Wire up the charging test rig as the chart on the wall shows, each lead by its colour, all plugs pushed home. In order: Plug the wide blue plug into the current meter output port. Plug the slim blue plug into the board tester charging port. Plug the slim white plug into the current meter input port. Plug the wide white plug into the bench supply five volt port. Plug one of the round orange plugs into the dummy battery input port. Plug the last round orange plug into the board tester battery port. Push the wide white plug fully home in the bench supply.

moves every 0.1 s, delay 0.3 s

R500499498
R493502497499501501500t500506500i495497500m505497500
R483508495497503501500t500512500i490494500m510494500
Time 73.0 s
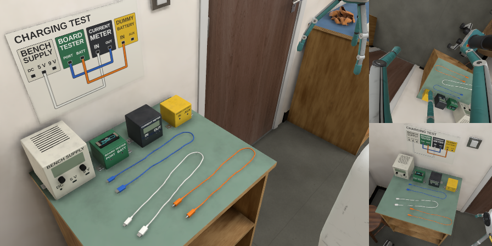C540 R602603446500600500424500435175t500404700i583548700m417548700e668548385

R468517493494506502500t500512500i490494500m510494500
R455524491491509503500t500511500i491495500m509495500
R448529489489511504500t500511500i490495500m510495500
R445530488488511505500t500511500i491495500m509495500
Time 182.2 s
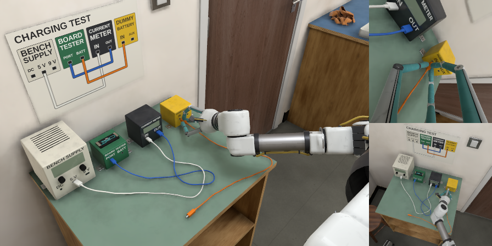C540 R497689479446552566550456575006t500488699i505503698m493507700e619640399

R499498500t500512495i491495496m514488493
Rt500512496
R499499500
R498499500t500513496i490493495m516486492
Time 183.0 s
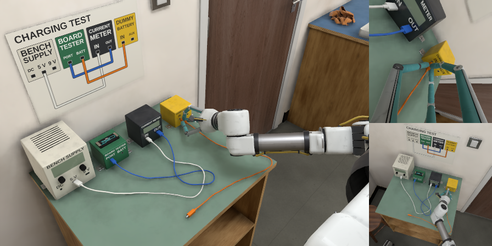C540 R496689480446552566550456575003t500489698i503502697m493507699e619640399

R496499503
hold
hold
hold
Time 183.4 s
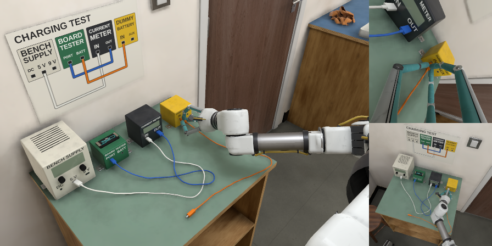C540 R496689480446552567550456575002t500490698i502502697m493506699e618640399

R499500500t500508497i494496497m511492495
R500500499t500501500i500500501m500500501
R501500498t500499500i501500500m499500500
R502500497501500501500t500498500i501501500m499500500
R505501495505498505500t500498500i502501500m499500499
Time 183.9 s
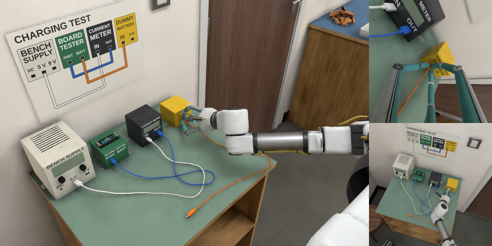C540 R496689480446552566550456575003t500489698i502502697m492507699e618640399

R508503492509495509500t500498500i503501500m498501500
R510506490512494511500t500497500i503502500m497502500e516527465
R510509490511494510500i505503500m496502500
R507508492508496507500i507504502m496501500
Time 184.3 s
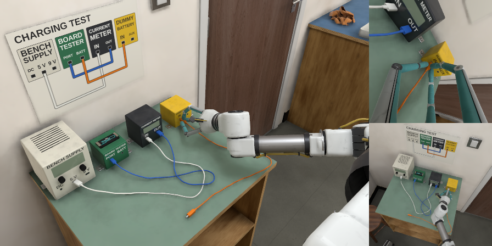C540 R496689480444548567550456574008t500486699i504503697m490508700e619641397

R504505495t500499501i507503502
Rm499499500
Ri503501501
hold
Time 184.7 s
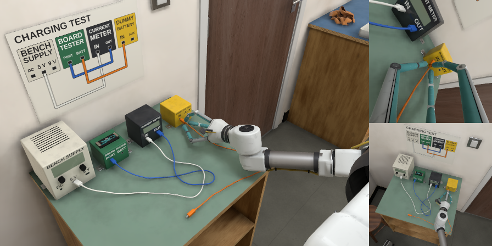C540 R499691477435533568551453572018t500484699i511507698m486510700e624650386

R500498499t500503500i499499501m503498500
Rt500505500i496497500m505497500
Rt500505500i495497500
Rt500505500i495497500m505497500
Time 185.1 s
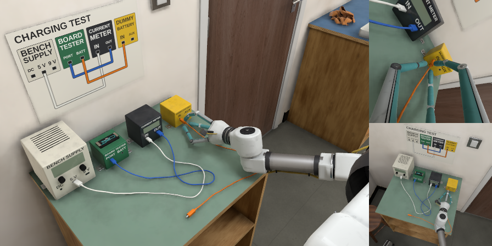C540 R499691477435532568551453572021t500483699i514508700m485509700e624652384

Rt500502499i497499499m503498499
Rt500506498i493496497m508495497
Rt500501500i498499499m502499499
Rt500505499i494497498m506496498
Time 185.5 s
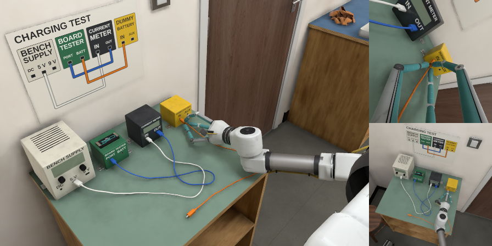C540 R499691477435532568551453572007t500490699i509505700m492505700e624652384

hold
hold
hold
R500496499
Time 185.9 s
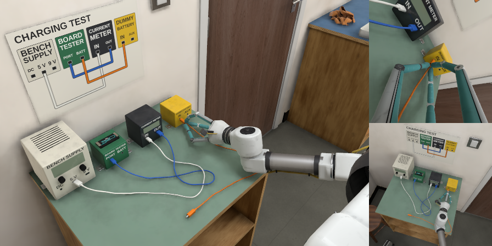C540 R499691477435532568551453572003t500492699i506504698m493504699e624652384

R500493499
R499492499
R498494500
R496496502t500503499i497498499m505497498
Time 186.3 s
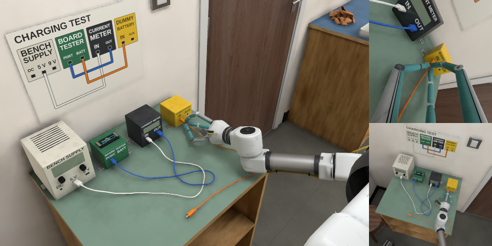C540 R499691477435532568551453572003t500492699i506504698m493504699e624652384

R495497504m504497498
R494498505m505497498
R493498506t500504499i497498499m506497498
R493498507
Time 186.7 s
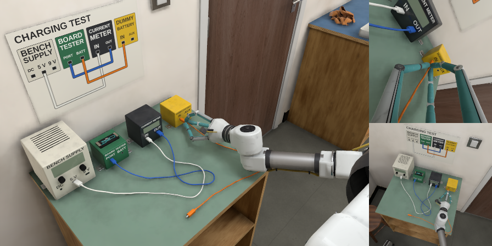C540 R499689477434532568551453572001t500492699i504503698m494504699e624651385

R493498507m507497498
Rt500505498
hold
hold
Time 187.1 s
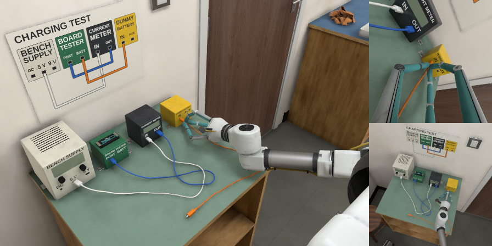C540 R498689478435533568551453572000t500491699i500500695m491503699e623651385

hold
R498498501
R500498499t500500499i505502503m503499499
R501498498t500493501i513507504m495503500
R502498497t500488501i518510504m490506500
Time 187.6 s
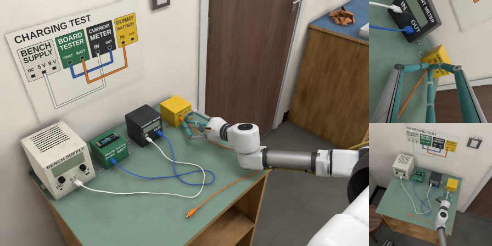C540 R497689479435533568551453572000t500491699i500500695m492504699e622651386

R502497496t500489501i519510504m489506501
R504497494
R508495490i502501500e512495499
R512493486500499500500e519491499
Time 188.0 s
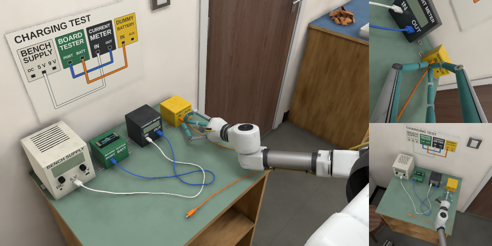C540 R498689479435533568551453572015t500484699i510506698m488507699e622651385

R515486483500496499500e527483502
R517480480500492498500e534474505
R519476475500486498500e541465507
R519478469500481497500
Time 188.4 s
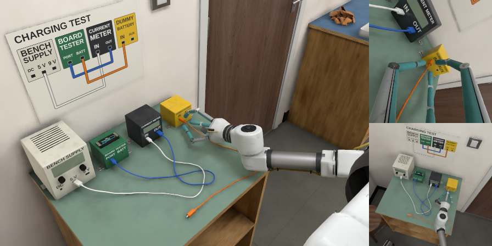C540 R500688476434533568551453572031t500478700i519511700m481511700e626650385

R515484464500478497500
R511490462500477497500
R507496462500477497500
R506497463500477497500
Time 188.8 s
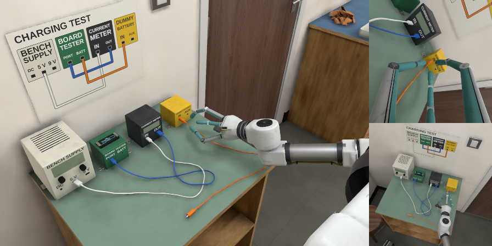C540 R506682467426534558539452578031t500478700i519511700m481511700e640639387

R505498463500477496500
R505498463500477496500
R505499463499477496500
R504500463499477497500e504486505
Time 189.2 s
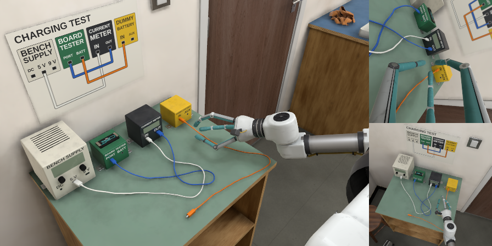C540 R509680453414538536514450586031t500478700i519511700m481511700e649629388

R504499464500477497500e501489506
R504499463500477496500e499490507
R504499463500477496500e497491509
R504499463499477496500
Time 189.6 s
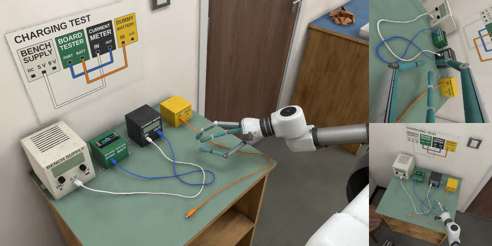C540 R511680438410542511487451586031t500478700i519511700m481511700e652622390

R504499464499477496500
R503499464500477496500
R502499463500477496500
R502499462500477497500
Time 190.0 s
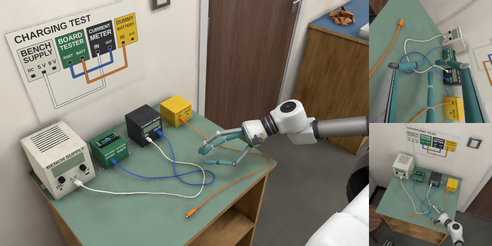C540 R513680423412545485462452579031t500478700i519511700m481511700e651618393

R502500462499477496500
R500502462499478496500
R492509462500479496500
R484518463500481497500
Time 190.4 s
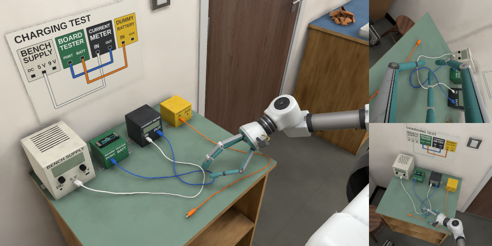C540 R515681409422549462440454565031t500478700i519511700m481511700e648618396

R478524470500487498500
R478524480500493499500
R485516490
R492508496
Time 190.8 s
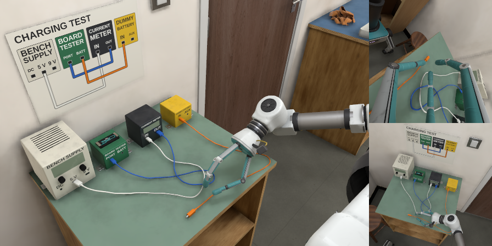C540 R514684394436552443423457547031t500478700i519511700m481511700e639623400

hold
hold
hold
R494503494t500503500i497499500m503499500
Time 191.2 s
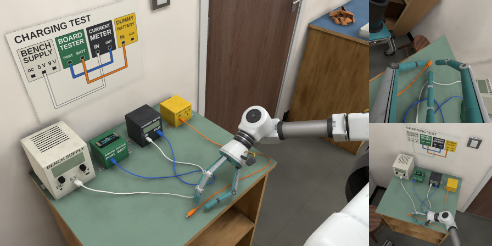C540 R508691389440552439420457542031t500478700i519511700m481511700e632630400

R488507491t500504499i495497499m506497499
R485509489t500512497i485492495m515491495
R486508490t500501500i500500501m499500500
R491507493i504502502m495503502
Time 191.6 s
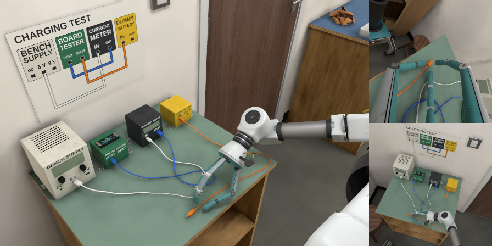C540 R507692388440552439420457542027t500480699i517510699m483510700e631630400

R495506495
R498504497
R500502498t500499500i501501500
hold
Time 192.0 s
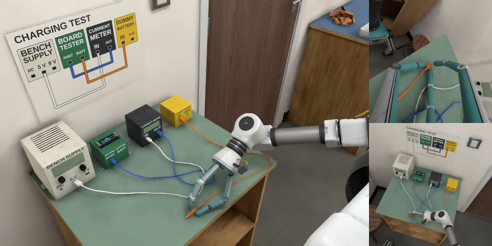C540 R503695385440552439420457542022t500482699i515508700m485509699e628634400

Rt500498501
Rm498499500
Rt500500501i497498500m502497500
Rt500503501i495497500m504496500
Rt500504501
Rt500505500i495497500m504497500
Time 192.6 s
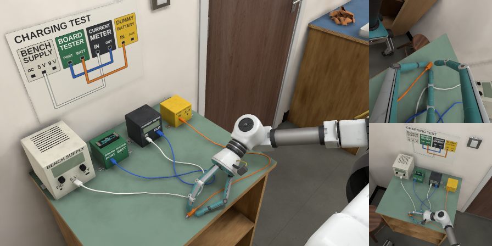C540 R503696385440552439420457542023t500483699i516509700m485510700e627634400

Rt500501500i499499500m501499500
Rt500504498i496497498m505497498
hold
Rt500504499i496498499m505496498
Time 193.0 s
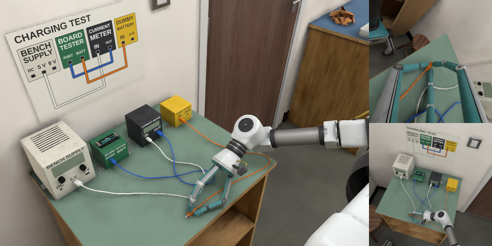C540 R503696385440552439420457542011t500488700i510506700m489507700e627634400

hold
hold
hold
hold
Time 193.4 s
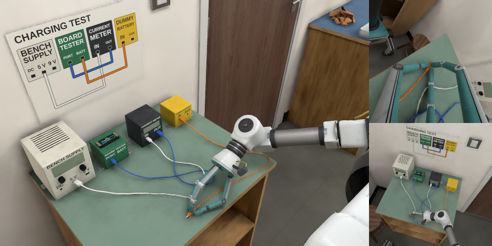C540 R503696385440552439420457542007t500489699i506503698m491507699e627634399

R500500499
hold
R500493498500501499500
R500484498500503500500
R499471499500505501500
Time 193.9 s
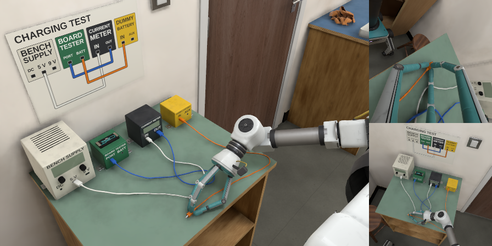C540 R503696385440552439420457542006t500489699i505503698m491507699e627634399

R498463500499508503500
R494466503496512506500
R491476505494515510500
R489490508492516513500
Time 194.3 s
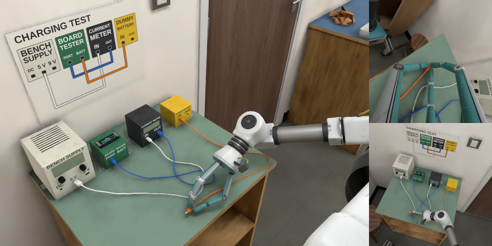C540 R503690385437552442422457546006t500489699i505503698m491507699e630632400

R488498509492516515500
R487503510492517515500
R486505510492517514500e504536462
R484505510494519510500m503495499
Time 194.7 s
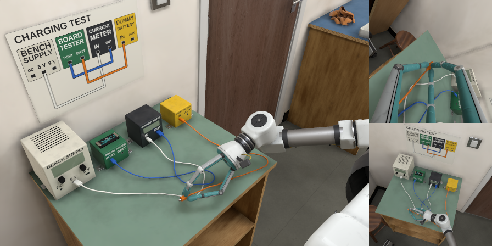C540 R499682388423540451437453562006t500489699i505503698m491507699e636631396

R482504511495521506500
R481502512497522501500
R479501512497523496500
R479500512498523493500
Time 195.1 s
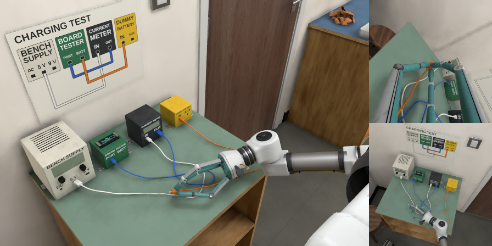C540 R492683393409523466459452577006t500489699i505503698m491507700e638642385

R478500512499522492500
R478499512499522493500
R478498513499522493500
R478499513499522492500e477480537
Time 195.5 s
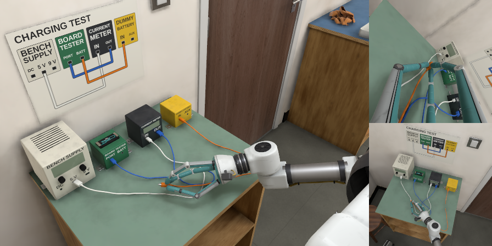C540 R485684400404527491480456588006t500489699i505503698m491507700e638646381

R479499514499522492500e470486533
R479501513498522491500
R479501513498522491500
R478501512499522491500
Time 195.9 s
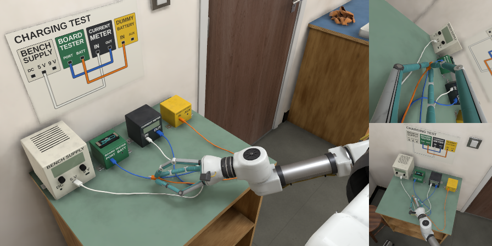C540 R476684406408535516500458591006t500489699i505503698m491507700e632640392

R477501513499522491500
R476501514499523491500e446520500
R475502515499522492500e443519497
R474502517499520493500e446516495
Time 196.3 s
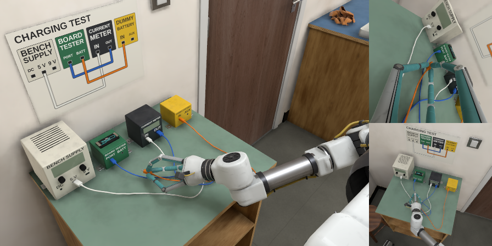C540 R469686413419545539520459589006t500489699i505503698m491507700e618641398

R476503518499516495500e453512494
R481502515499511497500e467507495
R487502511500507499500e480504497
R493501506
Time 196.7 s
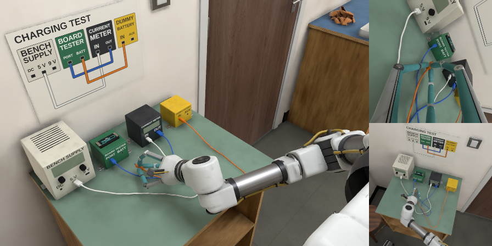C540 R461688420436552556538458582006t500489699i505503698m491507700e598648397

hold
hold
hold
R491498506501504500500
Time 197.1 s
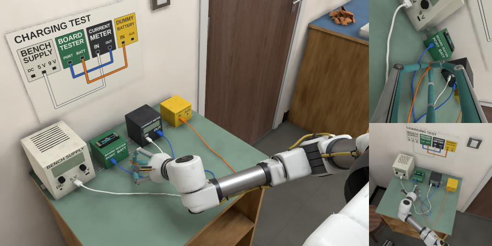C540 R457689424442554561544457579006t500489699i505503698m491507700e588651395

R482498513502507501500
R479498516502507501500
R483498514e481497501
R490498510e490495504
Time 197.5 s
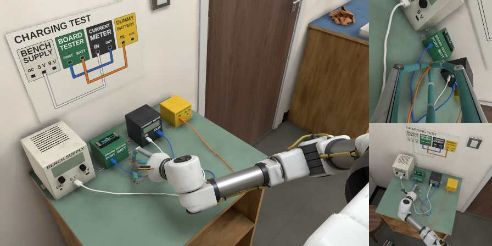C540 R456689426443553563546457578006t500489699i505503698m491507700e587651395

R493499507
R495499505
R495499504
hold
